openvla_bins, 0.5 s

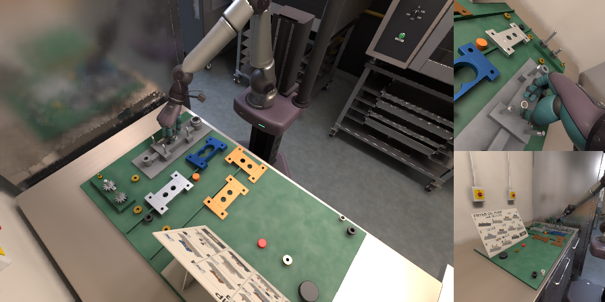R -210 -66 981, -2 60 80, -51 68 -53, 20, tips 16 30 125, 24 66 125, 6 65 125, -10 43 56, -22 41 51. Base. Camera 817, 2 -61 -79

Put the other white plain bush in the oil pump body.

172 152 66 128 131 131 97 128 127 128 128 127 128 128 129 128 128 127 132 128 126 134 128 128 128
